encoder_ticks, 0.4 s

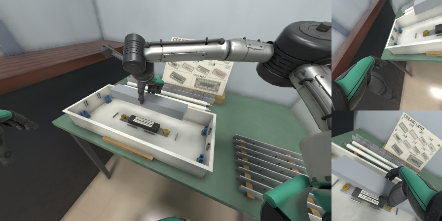R joints 123 33 -103 106 71 -92 117, 548 -91 173, 11 12 -99, 74 -68 0, 50, tips 16 14 125, 23 79 126, 6 79 125, -10 43 56, -22 42 51. L joints 29 45 3 132 45 -105 27, 461 285 141, 0 0 -100, -100 0 0, 96, tips 15 12 123, 21 -106 124, 4 -106 125, -13 -107 122, -28 -104 102. Torso joints 199. Base. Head -19 31. Camera 164 -29 435, 70 -28 -65, -32 -95 6
3446,2418,873,3258,2856,998,3384,50,16,14,125,23,79,126,6,79,125,-10,43,56,-22,42,51,2382,2559,2085,3550,2563,858,2358,96,15,12,123,21,-106,124,4,-106,125,-13,-107,122,-28,-104,102,199,0,0,2048,1832,2401

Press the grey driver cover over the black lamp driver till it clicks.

3376,2373,823,3260,2783,1057,3451,36,18,43,119,22,64,123,6,66,122,-10,43,56,-22,42,51,2378,2559,2085,3550,2561,861,2357,96,15,12,123,21,-106,124,4,-106,125,-13,-107,122,-28,-104,102,201,0,0,2048,1831,2402
